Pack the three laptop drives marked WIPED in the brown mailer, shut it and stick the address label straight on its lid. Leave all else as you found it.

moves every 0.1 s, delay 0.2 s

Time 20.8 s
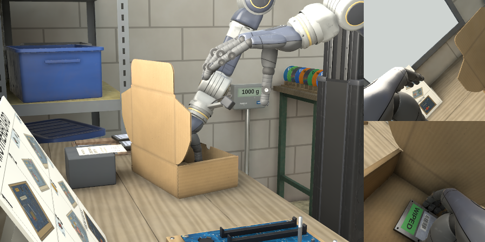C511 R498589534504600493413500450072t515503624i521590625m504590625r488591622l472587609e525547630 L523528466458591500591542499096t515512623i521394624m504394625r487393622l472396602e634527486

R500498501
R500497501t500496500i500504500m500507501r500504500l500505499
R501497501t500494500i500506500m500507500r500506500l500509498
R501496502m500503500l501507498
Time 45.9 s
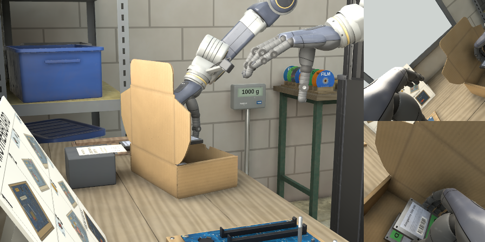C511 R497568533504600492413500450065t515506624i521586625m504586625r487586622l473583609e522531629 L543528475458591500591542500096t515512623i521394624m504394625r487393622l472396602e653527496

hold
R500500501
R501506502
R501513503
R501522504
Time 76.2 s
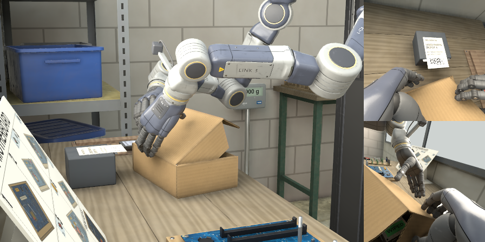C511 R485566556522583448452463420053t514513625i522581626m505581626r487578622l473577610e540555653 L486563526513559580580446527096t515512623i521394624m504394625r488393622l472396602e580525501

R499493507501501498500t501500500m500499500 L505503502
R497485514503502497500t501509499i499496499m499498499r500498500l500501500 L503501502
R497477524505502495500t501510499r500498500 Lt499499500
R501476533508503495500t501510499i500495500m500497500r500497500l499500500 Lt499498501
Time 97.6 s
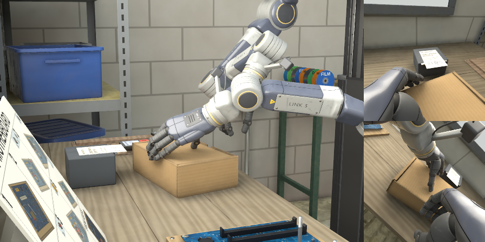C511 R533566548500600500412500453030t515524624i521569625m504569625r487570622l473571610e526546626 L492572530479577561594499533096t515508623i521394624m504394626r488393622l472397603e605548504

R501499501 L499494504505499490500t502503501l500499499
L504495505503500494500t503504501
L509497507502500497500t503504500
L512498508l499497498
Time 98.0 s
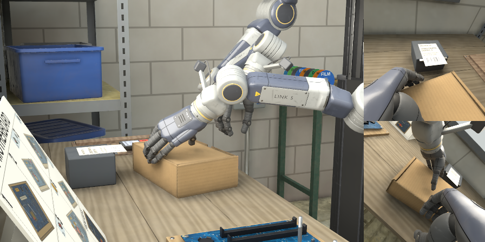C511 R533566548500600500412500453030t515524624i521569625m504569625r487570622l473571610e526546626 L491571531489574566593484533096t513510623i521394624m504394626r488393622l472397603e599543502

L513500507e510504499
L512500506
L508499504l499496498
hold
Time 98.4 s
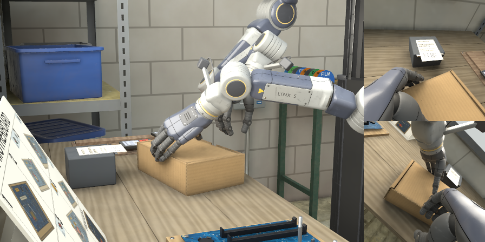C511 R533565549500600500412500453030t515524624i521569625m504569625r487570622l473571610e526546626 L496570534490574567593482533096t515512623i521394624m504394626r488393622l472397603e603545502

Ll499498499
hold
Lm501501500
Ll500501500
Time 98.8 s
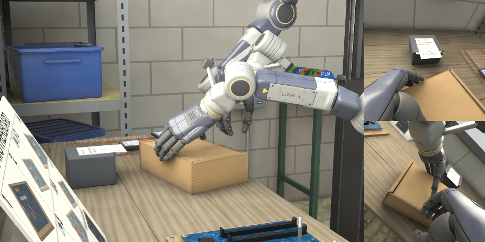C511 R533566548500600500412500453030t515524624i521569625m504569625r487570622l473571610e526546626 L497570535491574567593482533096t515512623i521394624m504393626r488393622l471395602e604546502

hold
L501499502
Ll501501501
hold
Lm500501500
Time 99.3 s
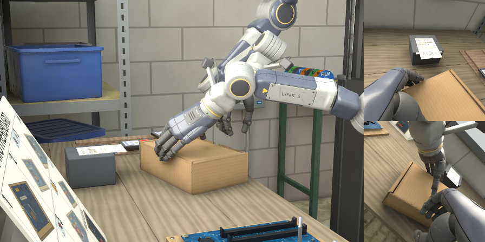C511 R533566548500600500412500453030t515524624i521569625m504569625r487570622l473571610e526546626 L497570535491574567593482533096t515512623i521394624m504393625r488393622l472396602e604546502

Ll500499500
R498498503499499501500 L501494500499499502500
R493496507498499503500e496498511 L501485499498498504500
R487494512497499505500e495498518 L502478497495498507500t500492501i500508501r500509500l500506503
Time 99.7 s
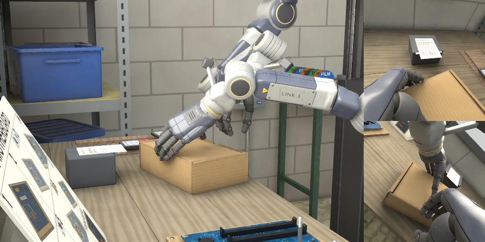C511 R533566549500600500412500453030t515524624i521569625m504569625r487570622l473571610e526546627 L497570535490574567593482533096t515512623i521394624m504393625r488393622l473397603e604546502

R481492515496498506500e496499525 L503473494492501509500t500488501i500512501r500512500l500510505
R477491518496498508500e497499531 L505477492491506509500t500486501i500513500r500511500l500511505
R474490520495498509500e499498536 L505486490490511506500t500487500i500511500r500511500l500511503
R472490521494498510500e501497540 L506494490491514504500t500487500i500512500r500511500l500512501
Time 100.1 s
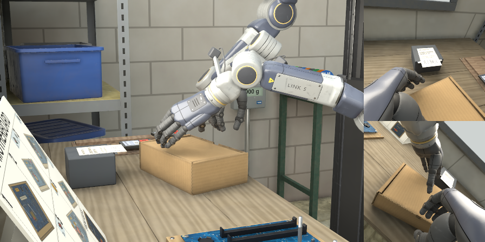C511 R526563553492600495413491451030t515524624i521569625m504569625r487570622l473571610e524546637 L498560532482578560594496534088t515503624i521405625m504394625r488403622l473406607e607545500

R470490520494499511500e502495541 L506497490491515503500t500487500i500512500r500511500l500511500
R470491515494500511500 L506498490491516503500t500488500i500512500r500511500l499510500
R472493506494502512500 L507497491491516503500t500494500i500506500l499502500
R473495498495503512500 L507497490491515503500t501492499i500504499m500505500r500495500l500489500
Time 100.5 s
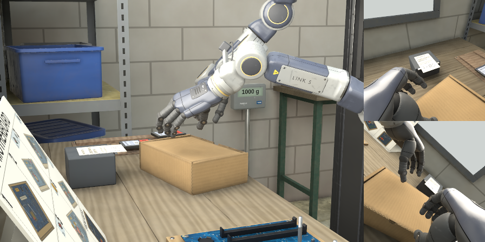C511 R510558562475596484418471451030t515524624i521569625m504569625r487570622l473571610e525544654 L501558527490586550599506510062t515485624i521422625m504394625r488419622l473422609e606541496

R475496492495504512500 L507497489491515503500t501500500i500503500m500503500r500503500l500499500
R477498488494506512500 L507498490491515503500t500498500i500503500m500510500r500505499l500502499
R479500485494507511500e497502486 L507498490491516503500t500499500m500512500r500505499l500509499
R479501482495507511500 L507497490490516503500m500512500r500505500l500503500
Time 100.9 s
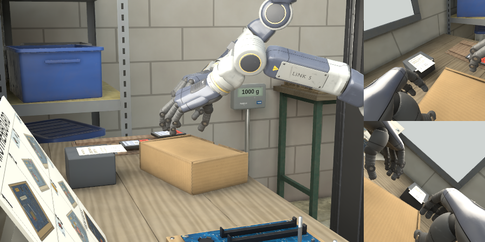C511 R499556560459589480421455458030t515524624i521569625m504569625r487570622l473571610e526544655 L503557522496591541599510489053t515480624i521427625m504398625r488421622l473419610e605537493

R479501480495507511500 L506497491490515503500m500512500l500503500
R478503480495507510500 L507497491491515503500m500512500
R474507480496506509500e495498478 L507497491491515502500m500512500
R471511482497504507500e493496481 L507497491491515502500m500512500
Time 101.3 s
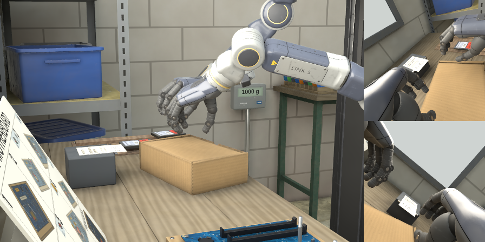C511 R489557551443580478426439470030t515524624i521569625m504569625r487570622l473571610e524545646 L506557518500596528593510464043t515479624i521428625m504414625r488427622l472425609e603533490

R470514485497503505500e494496484 L507498491491516503500t501487498i500508499m500502499e496488493
R472515488498502503500e495496486 L507498491491516503500t500500501i501500500m500502500
R474514491499501502500e495495489 L508497491490515503500t500496500i500502500m500503500
R479513494 L507498493492514503500t499506501i500496501
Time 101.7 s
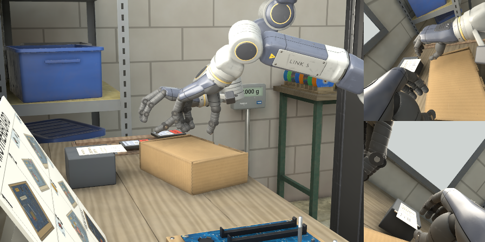C511 R476562543435573479431432478030t515524624i521569625m504569625r487570622l473571610e522543639 L509556512501599514581507442030t516473623i521432625m504424625r488428622l472425609e602528487

R484509496 L506498494493511502500
R490506498 L504498496495507501500i500498500
hold
hold
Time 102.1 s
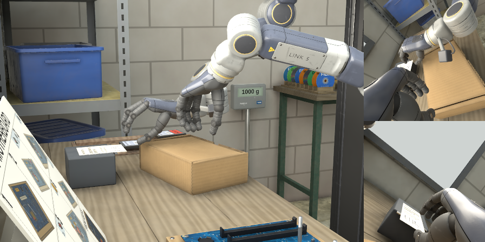C511 R466567540434572479431431478030t515524624i521569625m504569625r487570622l473571610e521542636 L512555508499600502568502427035t515478624i521428626m504428625r488428622l472425609e601525486

hold
hold
R496505499 L501500501
R492510497
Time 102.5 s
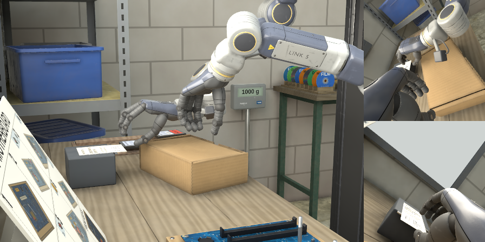C511 R466567540434572479431431478030t515524624i521569625m504569625r487570622l473571610e521542636 L512555508499600502568502426035t515478624i521428625m504428625r488428622l472425609e601525486

R489510496
R488508496t500503500i500496500m500496500r500495500l500496500
R489505496t500504500i500495500m500495500l500495500
R490502498i500495500m500495500r500494500l500495500
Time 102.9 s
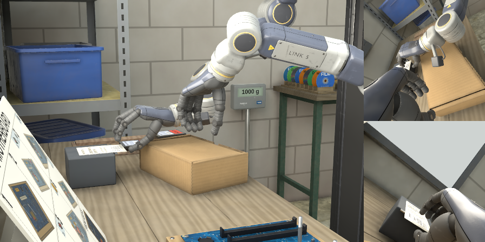C511 R462572538434572479431431478029t515525624i521568625m504568625r487568622l473570610e520542633 L512555508499600502568502427035t515478624i521428625m504428625r488428622l472425609e601525486

R494499499t500503500i500495500m500495500r500494500l500494500
Rt500503500i500495500m500495500r500494500l500494500
R501499501t500503500i500495500m500495500r500494500l500494500
Rt500504500i500495500m500495500r500494500l500494500
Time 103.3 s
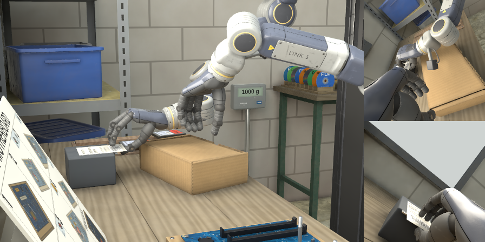C511 R459572537434572479431431478018t515529624i521561626m504562625r487560622l473563610e520541632 L512555508499600502568502427035t515478624i521428625m504428625r488428622l472425609e601525486

Rt500504500i500494500m500495500r500494500l500494500
Rt500504500i500494500m500495500r500494500l500494499
Rt500504501i500494500m500494500
Rt500504501i500497500l500498500
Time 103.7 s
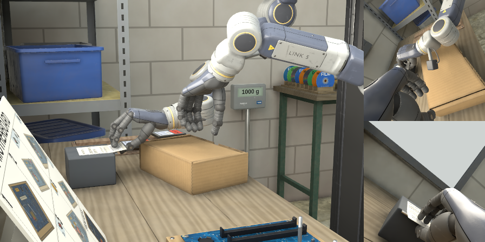C511 R459572537434572479431431478007t515533624i521555626m504555626r487553622l473555609e520541632 L512555508499600502568502427035t515478624i521428625m504428625r488428622l472425609e601525486

Rt500503499i500497499m500499499r500496499l500496500
Rt501508497i500496498m500498498
Rt501511495i499493497m500496497r501498499
R501501501500500500500t501511496r501497499
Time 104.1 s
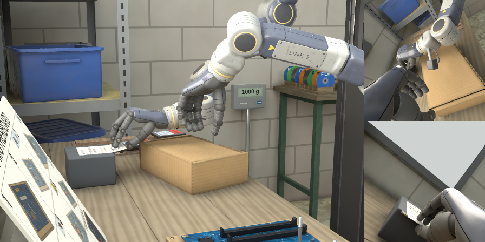C511 R459572537434572479431431478004t515534625i521553626m504554626r487550622l472551609e520541632 L512555508499600502568502427035t515478624i521428625m504428625r488428622l472425609e601525486

Rt501510497i499492497m501496498l500499500
R501502501t501508498m501495498
Rr501496498
hold
R501501501
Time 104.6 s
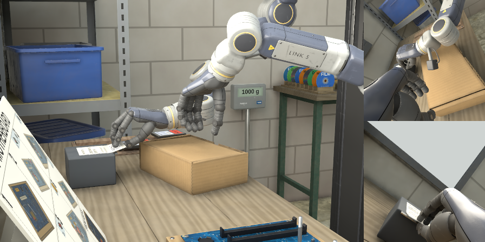C511 R459572537433571479432430478000t515537624i521552625m504553625r487550622l473549609e520541632 L512555508499600502568502427035t515478624i521428625m504428625r488428622l472425609e601525486

R501496501e497496500
R501489501e495494501
R504478502
R509468503
R514460505m500498500r500501501
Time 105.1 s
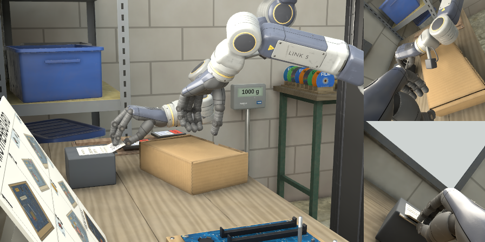C511 R459567537434572479431431478000t516539623i521550625m504551624r488547620l473549609e518539633 L511556508499600502568502427035t515478624i521428625m504428625r488428622l472425609e601525486

R519457506499499501500t500507498e494493507
R528462506499498503500i500494498m500498499e496495508
R536469505498496505500m500497499e501501508
R543482503497493507500e506508510
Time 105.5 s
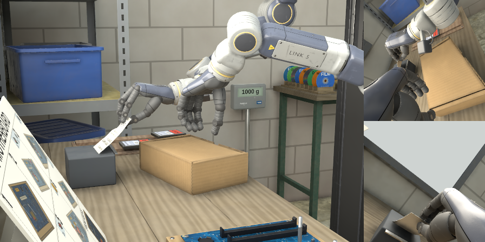C511 R468550539433570477433429478000t515539623i521550625m504551625r488548621l473549609e517537636 L512555508499600502568502427035t515478624i521428625m504428625r488428622l472425609e601525486

R549493502496492508500e509511511
R551499502496491509500t500509497i499494498r500499500e511512510
R550502501496490510500e511510509
R548503501495491509500e509508507
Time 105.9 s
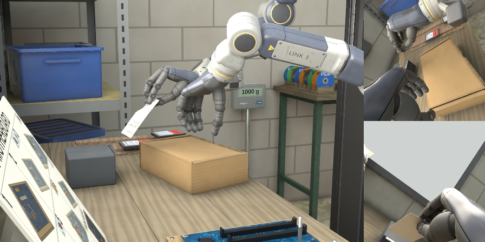C511 R488545540429561465445421474000t515539624i521550625m504551625r488548621l473549609e520542641 L512555508499600502568502427035t515478624i521428625m504428625r488428622l472425609e601525486

R543504501496492508500e507506504
R529510501497494507500e505505502
R513515501497498505500e504504501
R504510501
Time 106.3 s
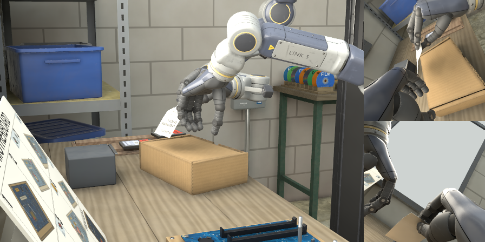C511 R505547540426549453458413474000t515539624i521550625m504551625r488547621l473549609e523545644 L512555508499600502568502427035t515478624i521428625m504428625r488428622l472425609e601525486

hold
R501500501
hold
R501501501 L501499502
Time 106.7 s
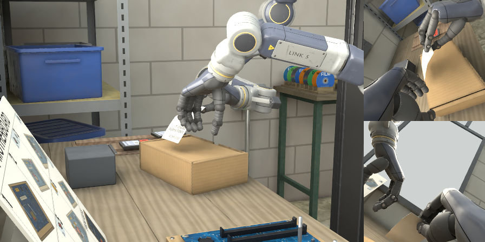C511 R506549540425547453460412475000t515539624i521550625m504551625r488547621l473549609e524545644 L512555508499600502568502427035t515478624i521428625m504428625r488428622l472425609e601525486

R500506500500501501500 L497501506
R501513500 L493503512
R504518502500501500500 L489506518
R508519505 L486508523
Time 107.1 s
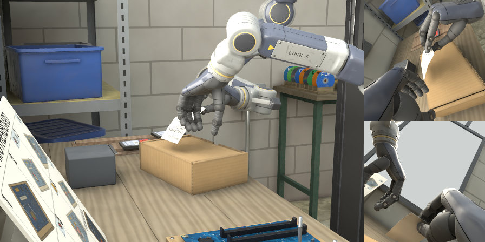C511 R506552539425546453461411475000t515539624i521550625m504551625r488547621l473549609e525546643 L510556511499600502568502427035t515478624i521428625m504428625r488428622l472425609e600525487

R511519507 L484509528
R510518508 L483509529
R509518507 L484508528e483499510
R508518505 L485507525e484498509
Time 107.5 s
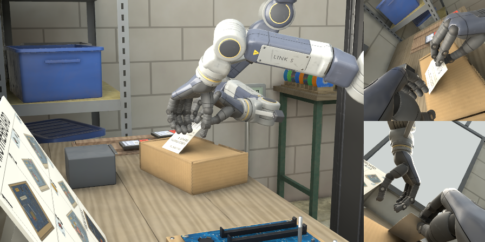C511 R509560541425547454460411476000t515539624i521550625m504551625r488547621l473549609e528549644 L504560520499600502568502426035t515478624i521428625m504428625r488428622l472425609e593527491

R507516504 L488506519e487499508
R506513503 L492504513e491499506
R504507502 L497502507
L500500503
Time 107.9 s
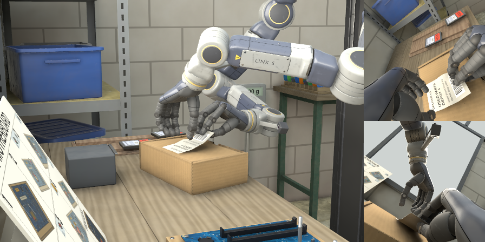C511 R512567543425547454460412476000t515539624i521550625m504551625r488547621l473549609e530550644 L497563530499600502568502427035t515478624i521428625m504428625r488428622l472425609e587526494

hold
hold
hold
hold
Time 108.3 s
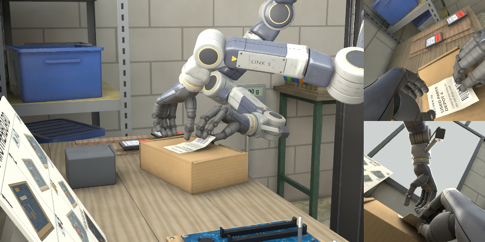C511 R513569544425547454460412476000t515539624i521550625m504551625r488547621l473549609e530550644 L497563531499600502568502427035t515478624i521428625m504428625r488428622l472425609e587526495

hold
R501499500
hold
hold
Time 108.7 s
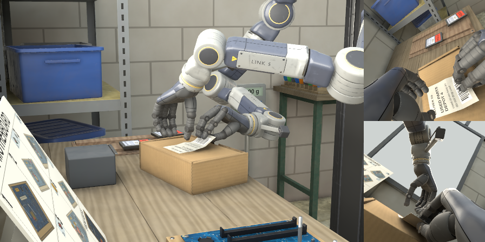C511 R513569544425547454460412476000t515539624i521550625m504551625r488547621l473549609e530550644 L497563531499600502568502427035t515478624i521428625m504428625r488428622l472425609e587526495

L499504504
L497509508
L497512509
L499512506
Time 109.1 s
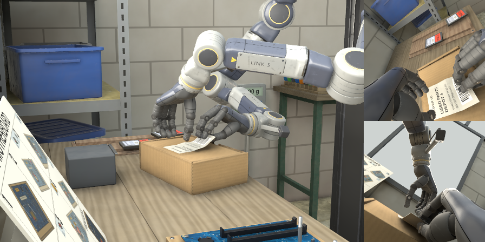C511 R513569544425547454460412476000t515539624i521550625m504551625r488547621l473549609e530550644 L496566533499600502568502427035t515478624i521428625m504428625r488428622l472425609e586527496

L500511502
L501510501
L501509501
Rt500507498i500495498 L501507501
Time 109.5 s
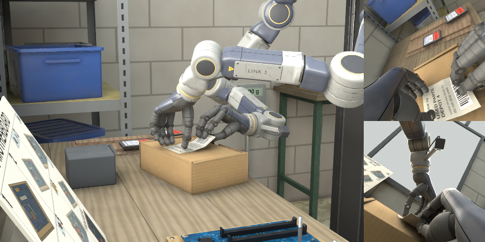C511 R513569544425547454460412476000t515539624i521550625m504551625r488547621l473549609e530550644 L495571534499600502568502427035t515478624i521428625m504428625r488428622l472425609e586529498

R500497500t500502499i500498499m500499499
R499495499t500499500i500501500m500501500r500501500l500501500 L501506500
R498495499t500498500i500502500m500502500r500503500l500503500
R498495499t500497500i500504500m500504500r500504500l500504500
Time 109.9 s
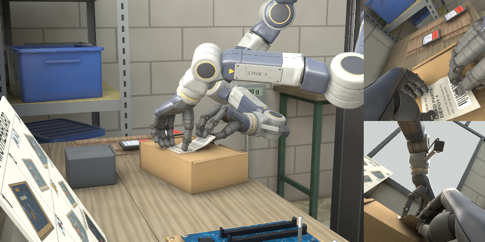C511 R513567543425547454460412476000t515538624i521550625m504551625r488547621l473549609e530550644 L495571534499600501568502427036t515479624i521428625m504428625r488428622l472425609e586529498

R498495499t500496500i500505500m500505500r500505500l500505500
R498495499t500486500i500516501m500513500r500516500l500513500 Lm499500500
Rt500483500i500515500m500514500l499513500
Rt501484500r500509500l500509500
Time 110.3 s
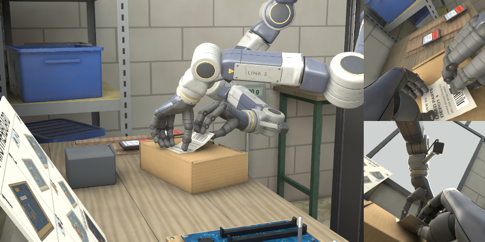C511 R512566543425547454460412475011t515532624i521558626m504558625r488556621l473557609e530550644 L495571534499600501568501427036t515479624i521428625m504428625r488428622l472425609e586529498

Rt501489500r500506500l500508500 Lt501499500
Ri500501500l500506500
Rt500498500
Rt500501500 Lt500499501m500499501
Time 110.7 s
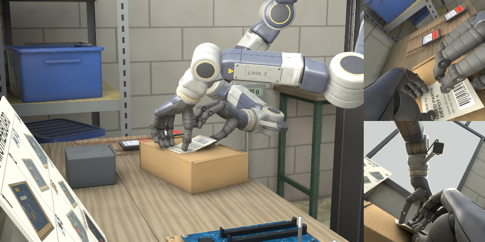C511 R511565543425547454460412476038t515515624i521568625m504568625r488568621l473569609e530550644 L495571534499600501568501427036t515479624i521428625m503428625r488428622l472425609e586529498

Rt500503500
Rt500504500 Lm501499501
Rt500504500 Lt500499500
Rt500504500
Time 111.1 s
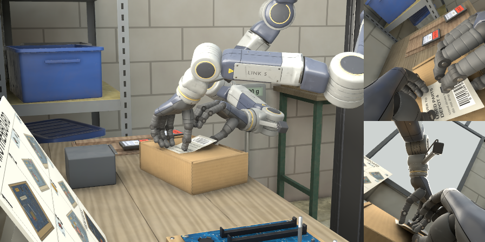C511 R512565543425547454460412476036t515517624i521568625m504569625r488568621l472571609e530550644 L495571534499600501568501427035t515478625i521428625m504428626r488428622l472425609e586529498

hold
Rt500503501 Lm500499500
hold
hold
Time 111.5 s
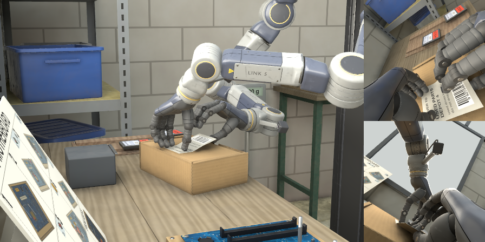C511 R512565543425547454460412476032t515521624i521568625m504569625r488568621l472571609e530550644 L495571534499600501568502427035t515478625i521428625m504428625r488428622l472425609e586529498

hold
hold
hold
hold
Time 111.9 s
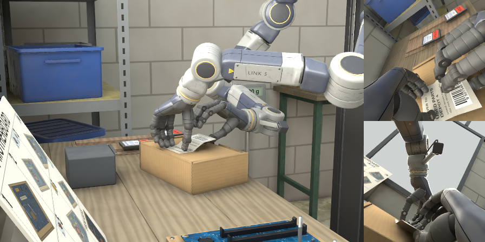C511 R512565543425547454460412476031t515523625i521568625m504569625r488568621l472571609e530550644 L495571534499600501568501427035t515478624i521428625m504428625r488428622l472425609e586529498

hold
R499500500t500499499
hold
hold
Rt500499500 Lt499499500
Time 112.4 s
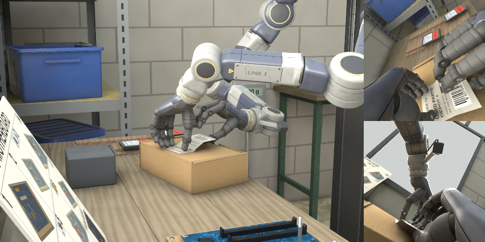C511 R511565543425547454460412476032t515522624i521568625m504569625r488568621l472571609e530550644 L495571534499600501568501427035t515478624i521428625m504428625r488428622l472425609e586529498

Lm499500500
hold
hold
hold
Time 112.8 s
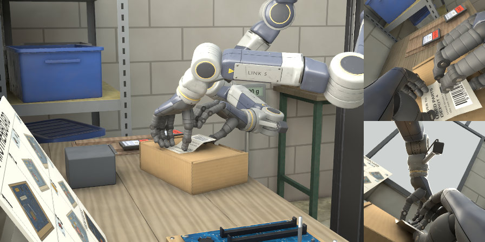C511 R511565543425547454460412476032t515521624i521568625m504569625r488568621l472571609e529550644 L495571534499600501568501427035t515478624i521428625m504428625r488428622l472425609e586529498

hold
Lt500498500
Rt499501500 Lm501500500
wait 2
Rt500500501
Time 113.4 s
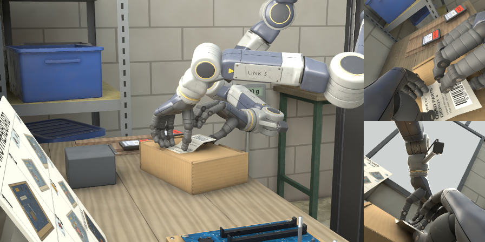C511 R511565543425547454460412476032t515522624i521568625m504569625r488568621l472571609e529550644 L495571534499600501568501427035t515478624i521428625m504428625r488428622l472425609e586529498

hold
hold
hold
hold
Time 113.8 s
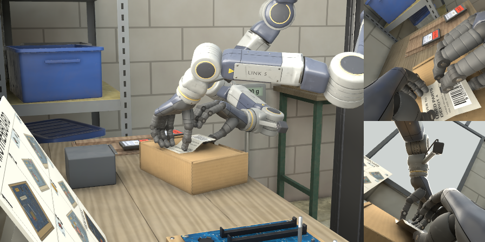C511 R511565543425547454460412476032t515522625i521568625m504569625r488568621l472571609e530550644 L495571534499600501568501427035t515478624i521428625m504428625r488428622l472425609e586529498

Rt499500500
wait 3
Rt499500499
hold
Rt499499499
Lm499499501
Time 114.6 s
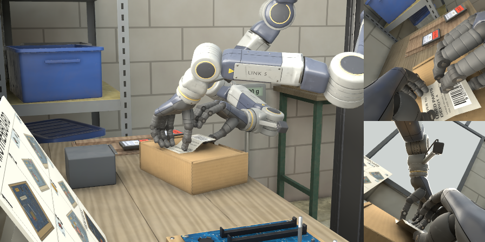C511 R511565543425547454460412476032t515522624i521568625m504569625r488568621l472571609e530550644 L495571534499600501568501427035t515478624i521428625m504428625r488428622l472425609e586529498

hold
hold
hold
Lm500499500
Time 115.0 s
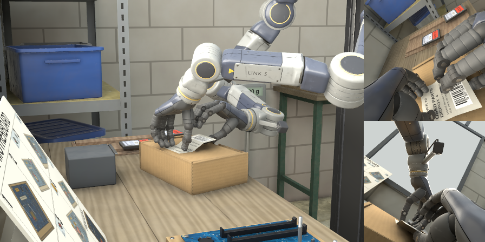C511 R511565543425547454460412476033t515521624i521568625m504569625r488568621l472571609e530550644 L495571534499600501568502426035t515478624i521428625m504428625r488428622l472425609e586529498

Rt500501501
hold
hold
hold
